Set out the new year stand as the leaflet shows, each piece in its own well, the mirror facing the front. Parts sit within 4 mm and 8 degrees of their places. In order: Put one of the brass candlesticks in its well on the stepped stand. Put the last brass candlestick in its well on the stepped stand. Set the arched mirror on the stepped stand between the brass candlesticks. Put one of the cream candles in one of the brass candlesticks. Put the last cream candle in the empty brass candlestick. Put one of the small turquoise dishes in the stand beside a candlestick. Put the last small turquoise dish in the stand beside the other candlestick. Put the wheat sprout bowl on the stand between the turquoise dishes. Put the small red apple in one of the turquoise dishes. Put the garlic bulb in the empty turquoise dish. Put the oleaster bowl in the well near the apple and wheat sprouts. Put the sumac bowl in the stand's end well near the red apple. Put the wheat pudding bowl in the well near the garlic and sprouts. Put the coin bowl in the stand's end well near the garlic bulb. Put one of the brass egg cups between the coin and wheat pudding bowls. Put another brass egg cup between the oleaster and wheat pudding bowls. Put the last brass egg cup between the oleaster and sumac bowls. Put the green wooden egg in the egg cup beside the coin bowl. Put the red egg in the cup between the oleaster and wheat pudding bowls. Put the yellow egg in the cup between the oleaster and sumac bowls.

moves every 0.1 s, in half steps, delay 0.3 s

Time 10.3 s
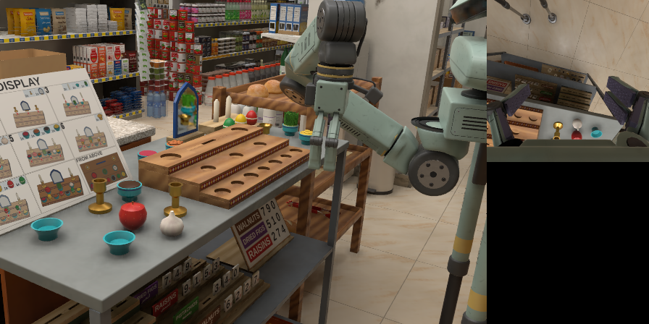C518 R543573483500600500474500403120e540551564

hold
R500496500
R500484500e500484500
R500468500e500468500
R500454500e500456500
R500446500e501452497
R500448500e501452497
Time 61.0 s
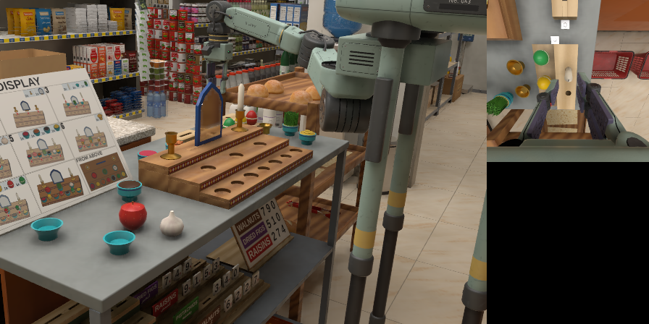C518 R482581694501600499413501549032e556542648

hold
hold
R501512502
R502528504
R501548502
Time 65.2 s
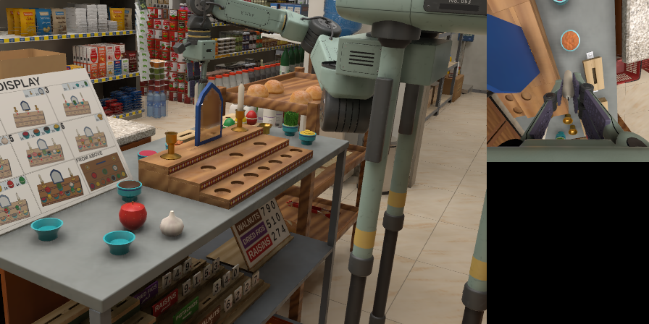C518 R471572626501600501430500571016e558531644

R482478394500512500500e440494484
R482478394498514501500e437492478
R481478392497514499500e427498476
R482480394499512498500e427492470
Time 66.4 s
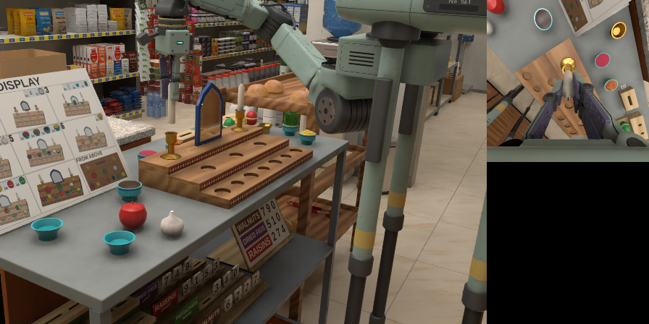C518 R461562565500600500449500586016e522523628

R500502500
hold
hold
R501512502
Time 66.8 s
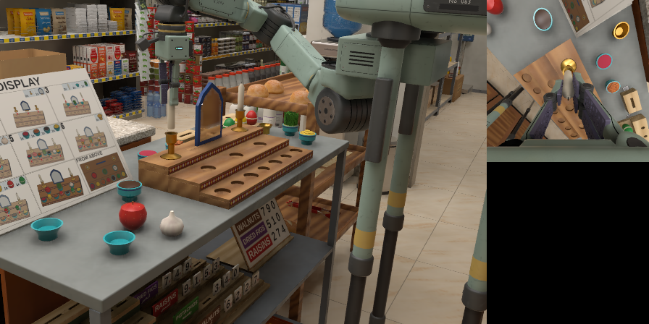C518 R461565565500600500449500586016e522524629

R499522503
R499530503
R500530500
R500526500
R500518500
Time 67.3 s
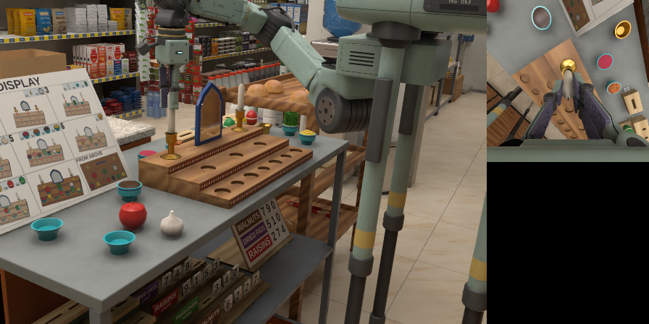C518 R461568566500600500449500586016e522525629

R500510500
R500506500
hold
R500502500
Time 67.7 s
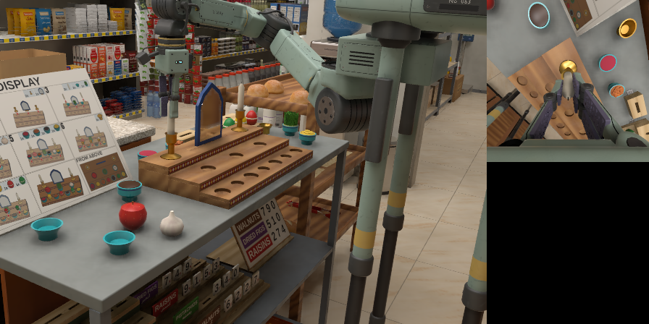C518 R461573566500600500449500586016e522527630

hold
hold
R500500500500500500540
R500500500500500500540
R500500500500500500540
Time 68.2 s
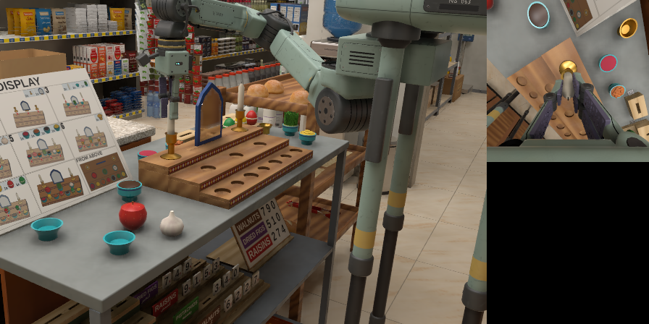C518 R461573566500600500449500586016e522528631

R500500500500500500540
R500500500500500500540
R500500500500500500532
hold
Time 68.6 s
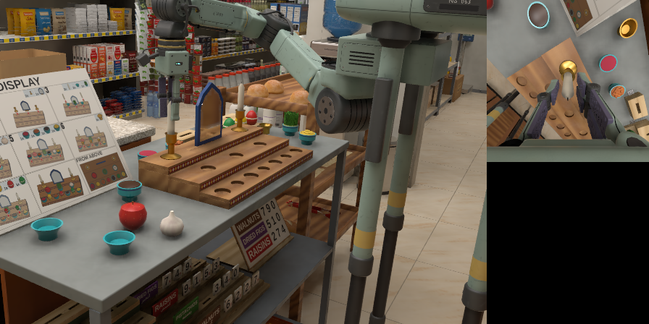C518 R461573566500600500449500586036e522528631

hold
hold
hold
R500498500
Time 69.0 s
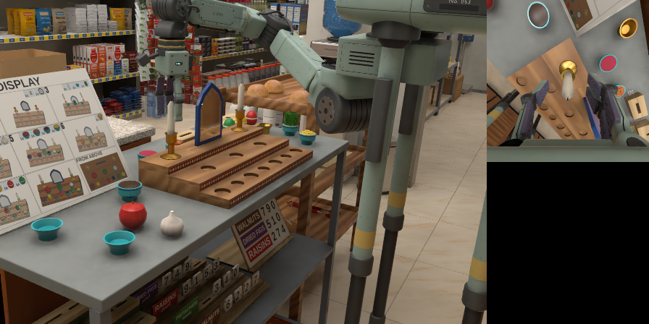C518 R461573566500600500449500586071e522528631

R500488500
R500476500
R498468496500502500500
R491466491
R478480475500506500500
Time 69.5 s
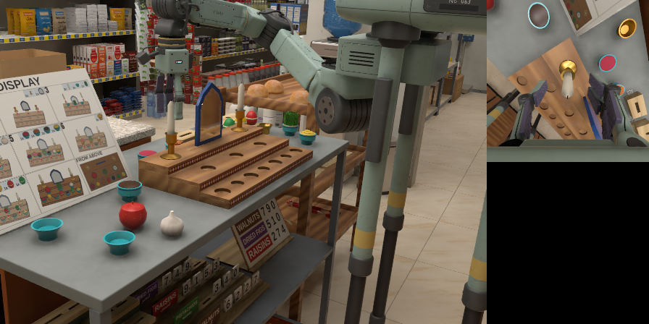C518 R461572566500600500449500586072e522527631

R463500458500508500500e447508467
R446516439500512500500e425524455
R435524426500514500500e419520443
R432526423500516500500e427506432
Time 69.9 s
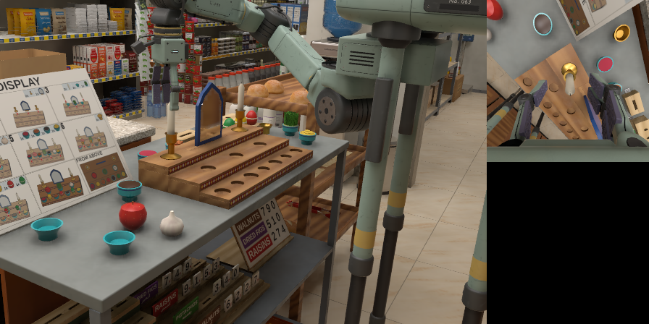C518 R458566562500600500452500588072e520524627

R432528419501516502500e431506426
R434530418501516502500
R438532416501516502500
R440532413499516503500
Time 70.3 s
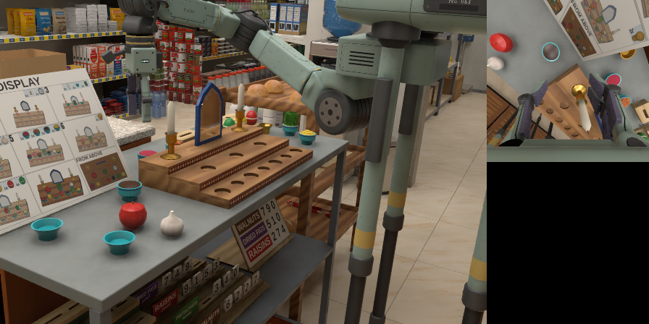C518 R444571547501600500461501592072e504528616

R445532409499516503500
R450532404499518503500
R454532404499518503500
R460532402499516503500
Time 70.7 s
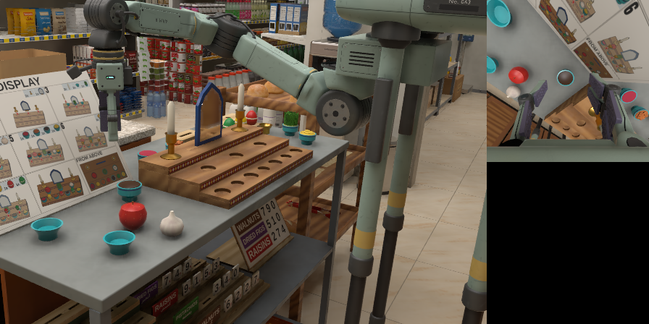C518 R431578529501600500472500596072e491530598

R465532399501516502500
R468532400501516502500
R470536401499516503500
R472542405499516503500
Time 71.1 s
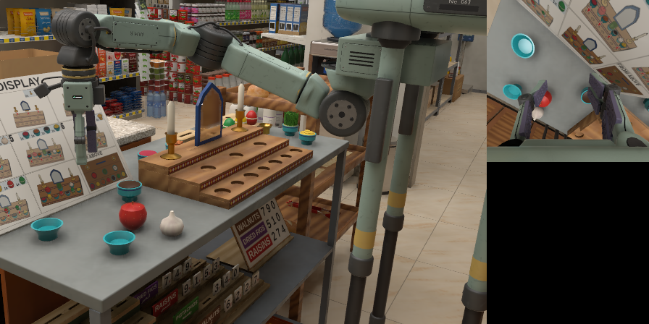C518 R422585508502600500484500599072e482534578

R475546412499514503500
R480548432499510503500
R486548456499506503500
R492540482
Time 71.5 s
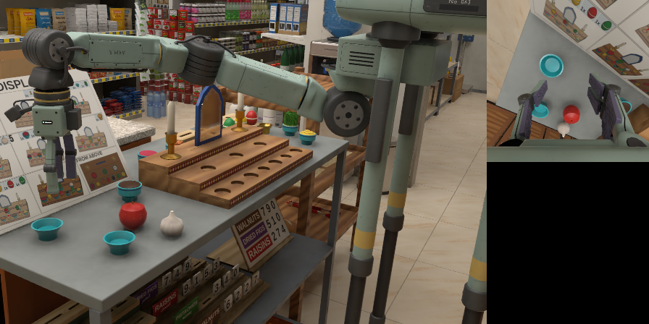C518 R416592488502600500495500600072e478541555

R498530495
R498518501
R498512501
hold
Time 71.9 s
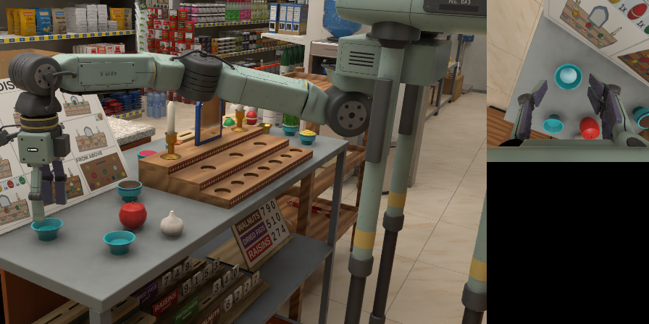C518 R414602480501600500499500600072e478547543

R500502500
hold
hold
R500510500
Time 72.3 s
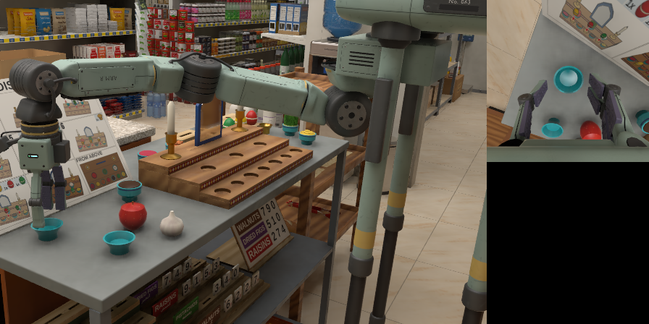C518 R414604480501600500499500600072e478548543

R498520501
R498526501
R498524501
R501518502
R500512500
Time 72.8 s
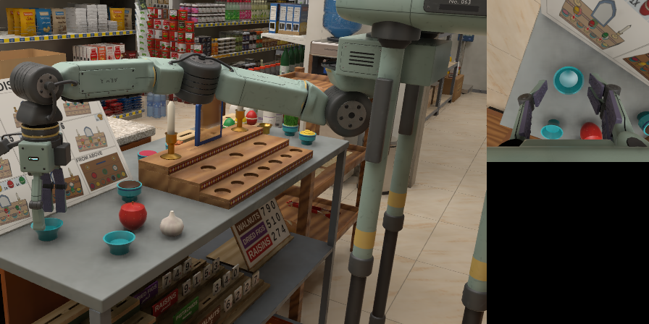C518 R414606480500600500499500600072e477549544

hold
hold
hold
R500500500500500500479
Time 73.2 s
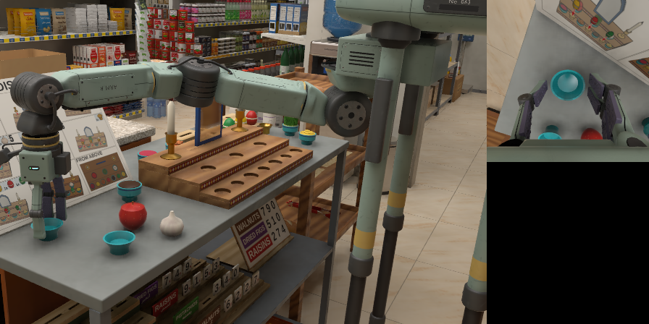C518 R414610480500600500499500600072e477551545

hold
hold
hold
hold
hold
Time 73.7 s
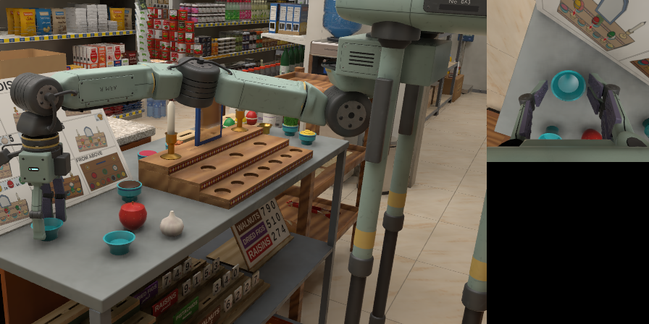C518 R414610480500600500499500600068e477551544

R500498500
R501488502
R503472503
R508450507500502500500
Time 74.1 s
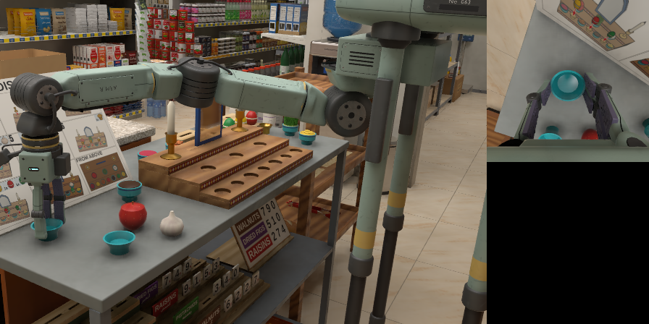C518 R414610480500600500499500600055e477551544

R513430514500504500500
R525420530500506500500
R538420544500508500500
R551430558502510499500
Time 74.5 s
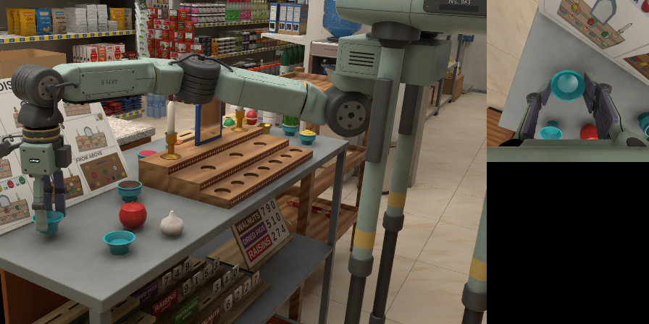C518 R414604481500600500500500600055e477548545

R559442566501512497500
R565452576501514497500
R567462579501514497500
R571470582501514497500e524490606
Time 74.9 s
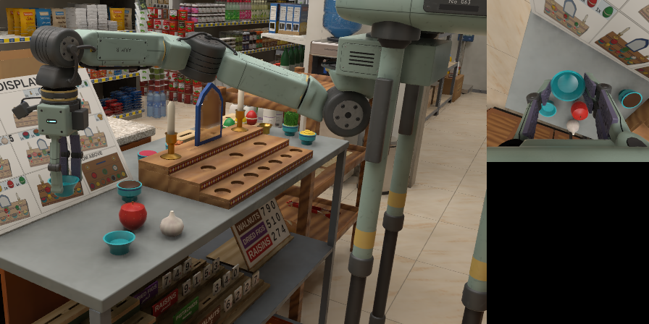C518 R422588489499600500505500600055e479538559

R571476582499516498500e525502603
R571484582500516496500e536494598
R572486581500516496500
R572490581501514497500e543502590
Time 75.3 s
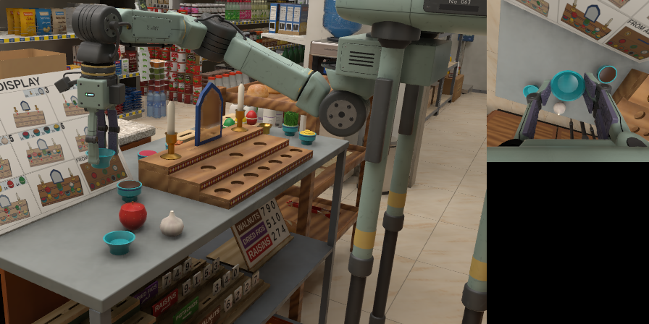C518 R436580505499600500515500599055e484530581

R571494584501514497500e543518590
R571498582501516497500e549520588
R571498582501516497500
R572502581501516497500
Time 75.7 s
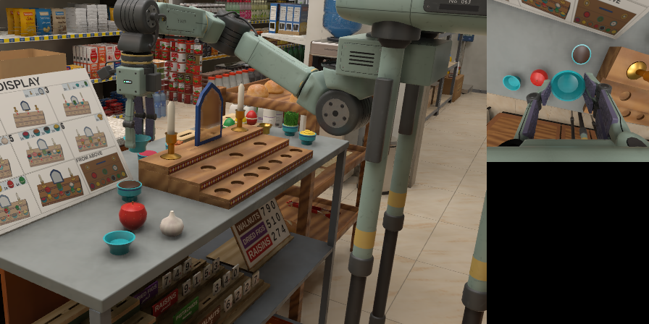C518 R451577523499600500526500596055e493529602

R573508583499516498500
R571518582499514498500
R570526580501514497500
R560538569501512497500
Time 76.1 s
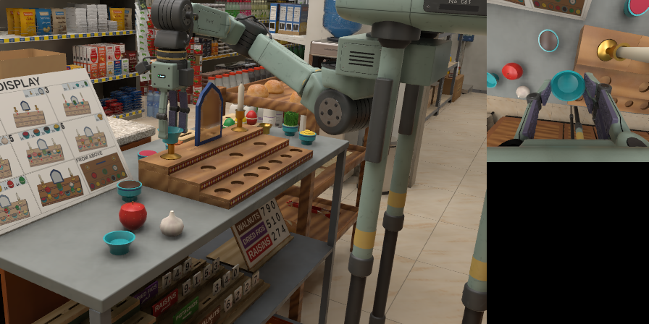C518 R466576540499600500537500593055e505531620

R547548555501510497500e567518546
R533556538499508498500
R519558522
R508546507
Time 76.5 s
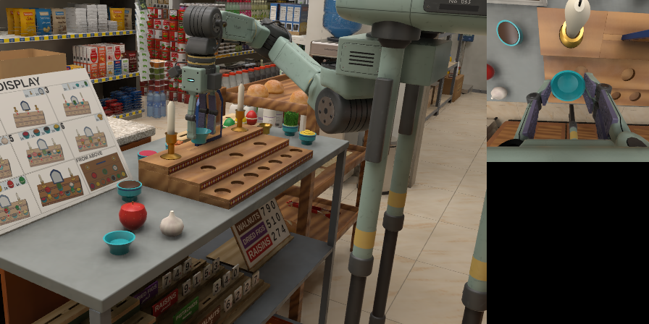C518 R480582556499600500546500589055e523535635

R501532502
R500518500
R500510500
hold
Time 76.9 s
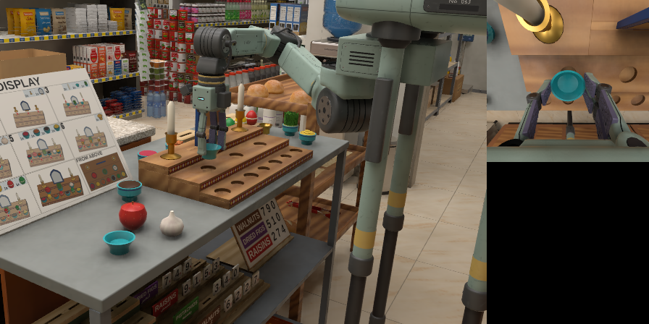C518 R485593562500600500549500587055e529539640

hold
hold
R499510503
R497522503
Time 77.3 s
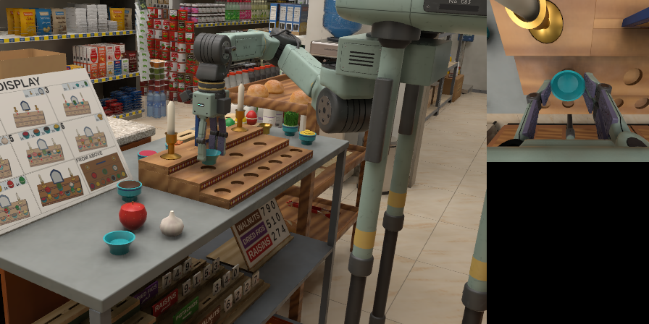C518 R485596562500600500549500587055e529540640

R497522503
R500516500
R500510500
R500508500
hold
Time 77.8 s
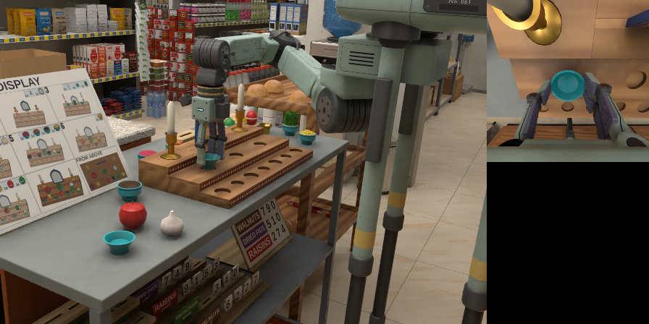C518 R484599562500600500549500587055e529542641

hold
hold
R500500500502500499517
hold
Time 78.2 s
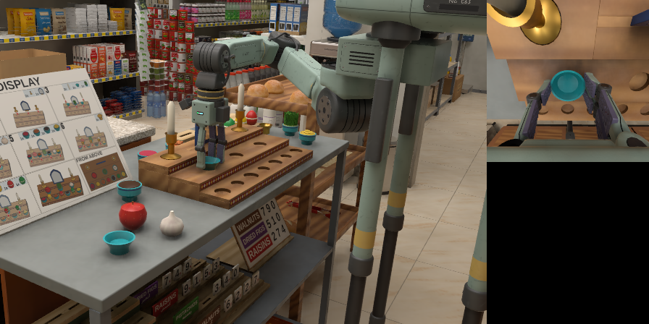C518 R484601562500600500549500587055e529542641

R500500500500500500500
hold
hold
hold
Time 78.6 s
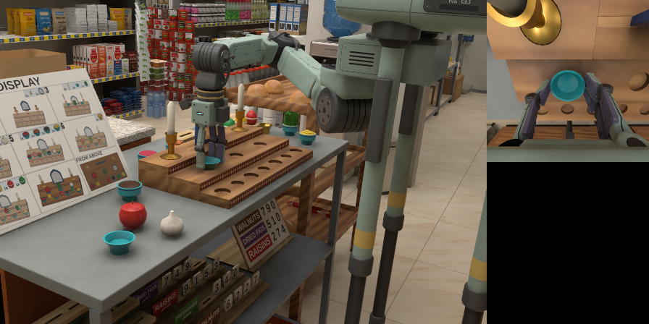C518 R484601562500600501549499587061e529542640

R500496500
R500486500
R500478500
R500474500
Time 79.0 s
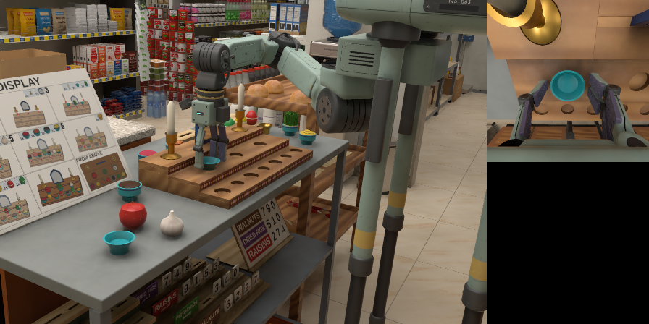C518 R484601562500600500549500587072e529542641

R500474500
R500476500
R500484500
hold
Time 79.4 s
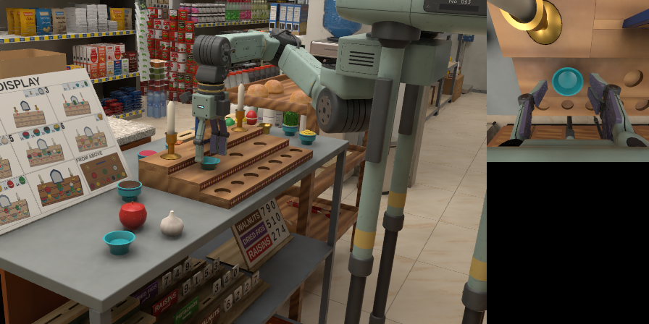C518 R485596562500600500549500587072e529540640

R500498500
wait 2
B498498500
B491490500
R500500500 B481481500
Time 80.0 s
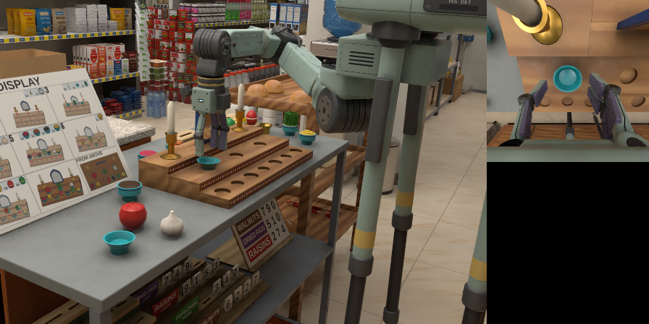C518 R485593562500600500549500587072e530539640

B472472499
B468467499
B468467499
B472471500
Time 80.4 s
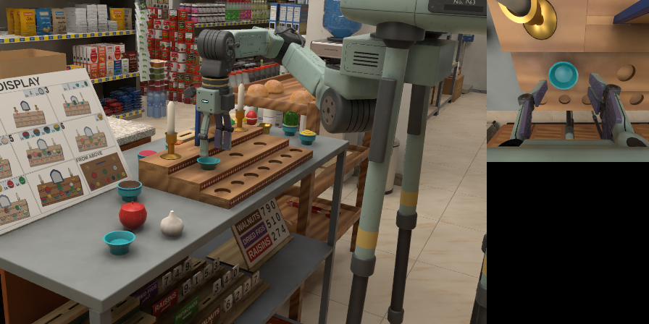C518 R489594563501600500549499587072e535539641

B479478500
B489488500
hold
hold
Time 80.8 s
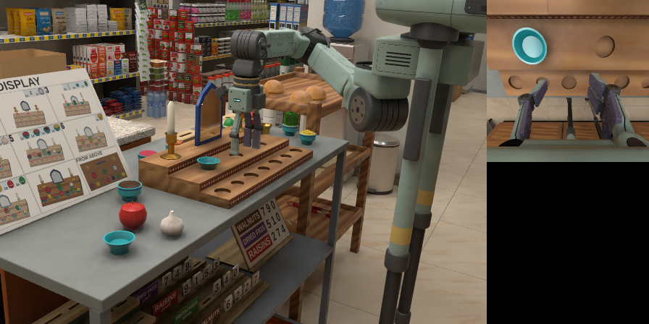C518 R507593569500600500550500587072e553539647

hold
hold
hold
hold
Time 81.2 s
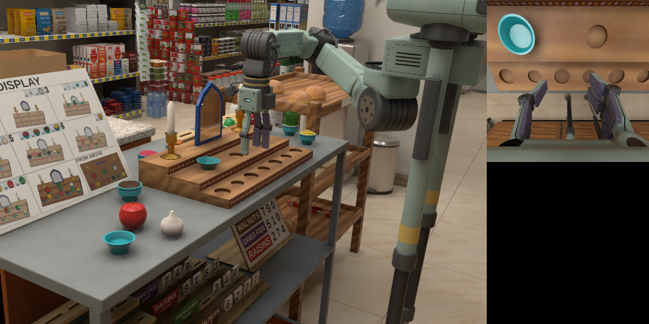C518 R511593570500600500550500587072e557539648

R493496490
R485492476
R471492452
R459496431
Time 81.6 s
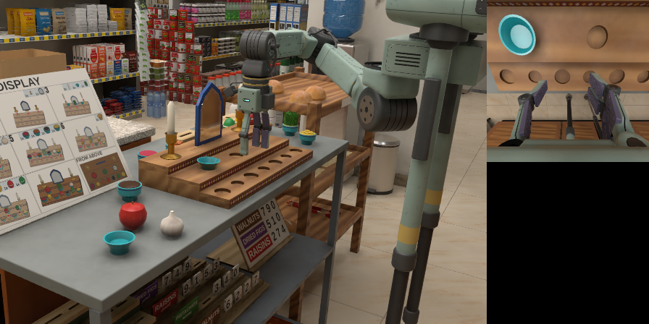C518 R511593570500600500550500587072e557539648

R449500413
R442500403e406488424
R439502400
R439504400e414502414
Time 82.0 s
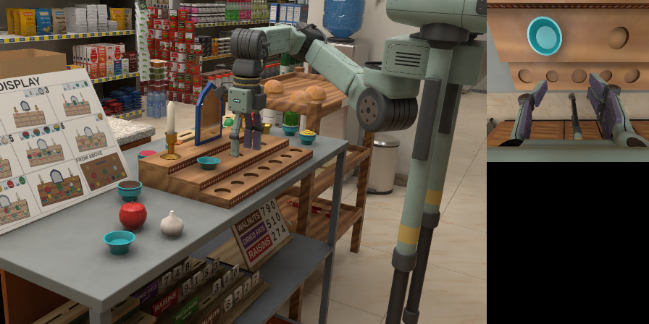C518 R504592559501600500550499587072e546535641

R439504400e414528414
R441506400e422534410
R440508402e435520406
R440508402e446510401
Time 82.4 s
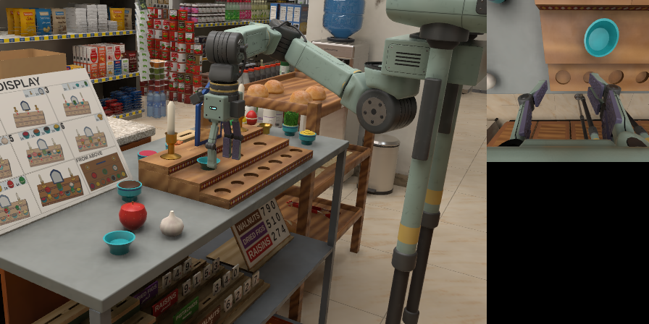C518 R492592538501600501550499587072e527533624

R441506400
R439508400
R439508400
R440508402
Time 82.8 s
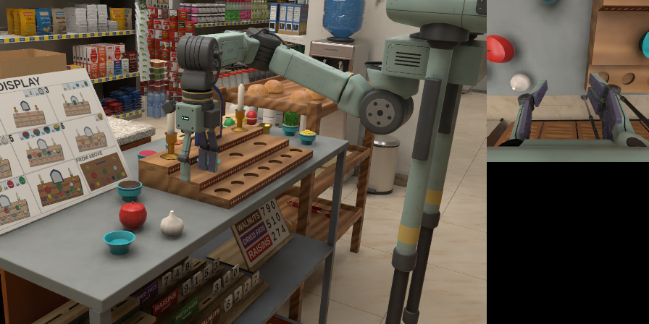C518 R479594517501600501550499587072e513538604

R439510400
R440512402
R441512404
R441512404
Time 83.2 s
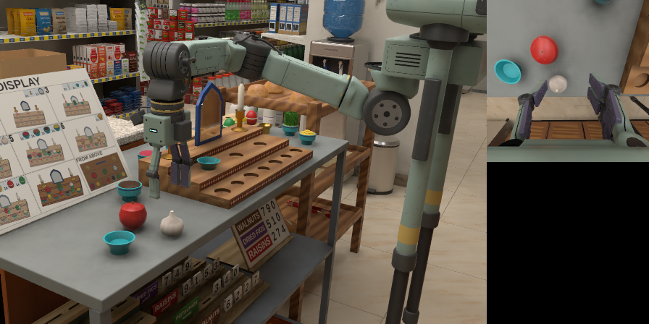C518 R467595496501600501550499587072e505540580

R449518418
R461522439
R477524469
R491524491
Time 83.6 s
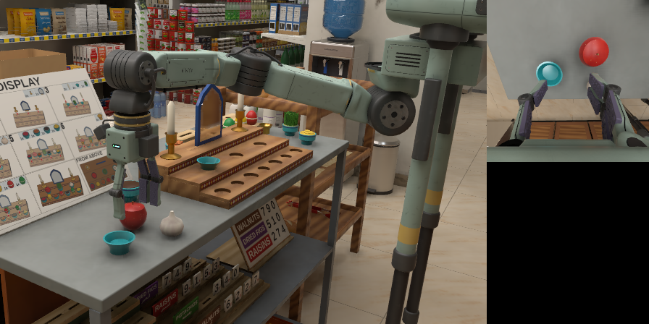C518 R455598476502600500550499587072e505545553

R496520500
R498512501
R500506500
hold
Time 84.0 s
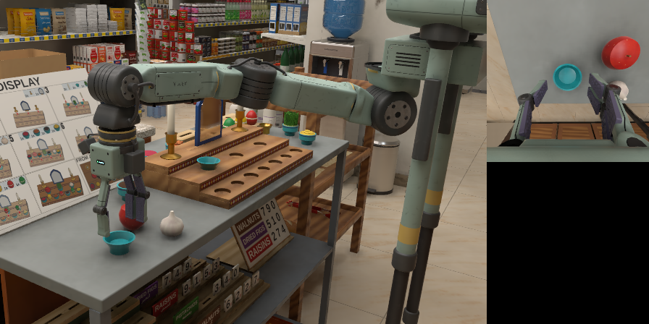C518 R451602470501600500550499587072e508549539

hold
hold
R496508502
R494518501
R496524500
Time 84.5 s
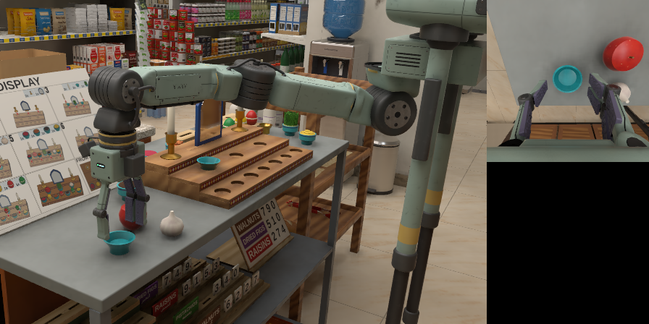C518 R451603470500600500550500587072e507550540

R500520500
R501516502
R498514501
R499510498
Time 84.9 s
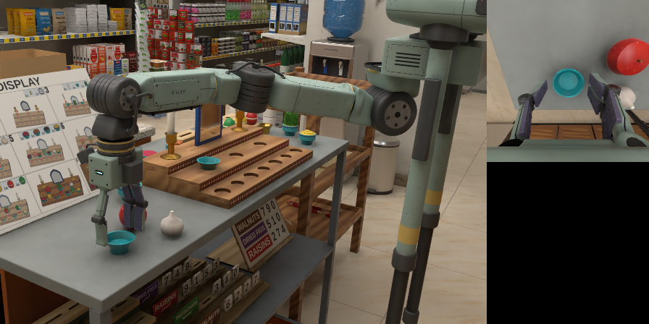C518 R450607470500600500550500587072e507552539

R500506500
hold
R500502500
hold
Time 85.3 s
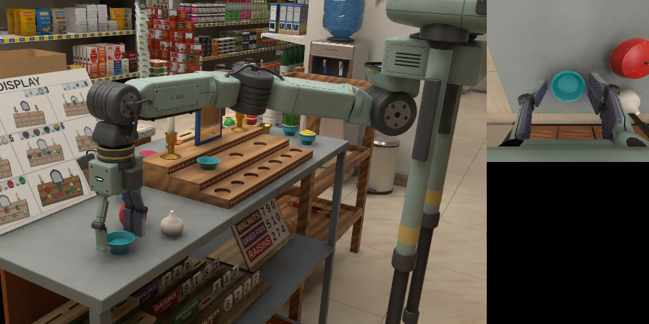C518 R450610470500600500550500587072e507553540

hold
R500500500500498500479
hold
R500500500500500500500
hold
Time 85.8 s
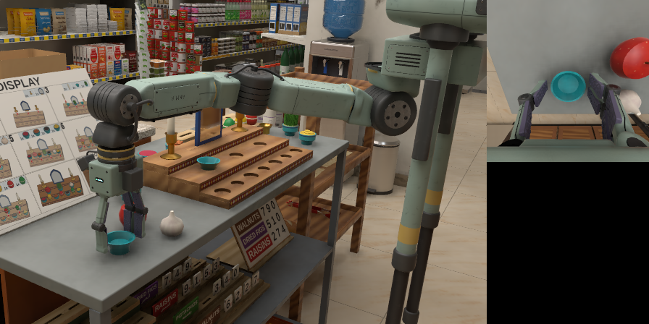C518 R450610470500600500549500587072e507553540

hold
hold
R500498500
R501486502
